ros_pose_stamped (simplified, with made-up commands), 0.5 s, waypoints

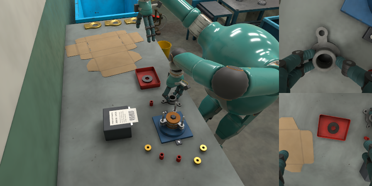R 400 -259 272, 0 0 -100, 0 100 0, 126, tips 0 -75 146, 12 74 147, -12 74 147. L 358 -24 24, 1 0 -100, 98 19 1, 33, tips 0 25 144, 12 -25 145, -12 -25 146. Base. Camera 778 530 715, -29 -66 -70, -91 42 -1
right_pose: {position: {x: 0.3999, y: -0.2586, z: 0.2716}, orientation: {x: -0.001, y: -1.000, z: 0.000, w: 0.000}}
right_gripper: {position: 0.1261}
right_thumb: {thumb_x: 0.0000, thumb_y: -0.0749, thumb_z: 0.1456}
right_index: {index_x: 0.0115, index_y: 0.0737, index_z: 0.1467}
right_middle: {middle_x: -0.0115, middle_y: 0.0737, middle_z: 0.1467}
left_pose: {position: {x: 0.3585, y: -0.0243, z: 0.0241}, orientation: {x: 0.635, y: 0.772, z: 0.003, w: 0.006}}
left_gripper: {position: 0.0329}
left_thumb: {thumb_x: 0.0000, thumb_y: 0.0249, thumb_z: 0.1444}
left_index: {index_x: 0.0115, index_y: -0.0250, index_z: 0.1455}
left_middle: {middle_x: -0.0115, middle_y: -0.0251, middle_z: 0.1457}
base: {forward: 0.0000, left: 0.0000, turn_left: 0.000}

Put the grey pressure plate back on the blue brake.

right_pose: {position: {x: 0.4000, y: -0.2587, z: 0.2717}, orientation: {x: -0.001, y: -1.000, z: 0.000, w: 0.000}}
left_pose: {position: {x: 0.3585, y: -0.0234, z: 0.0446}, orientation: {x: 0.635, y: 0.773, z: 0.004, w: 0.006}}
left_gripper: {position: 0.0179}
left_thumb: {thumb_x: 0.0000, thumb_y: -0.0031, thumb_z: 0.1324}
left_index: {index_x: 0.0115, index_y: -0.0030, index_z: 0.1385}
left_middle: {middle_x: -0.0115, middle_y: -0.0029, middle_z: 0.1387}
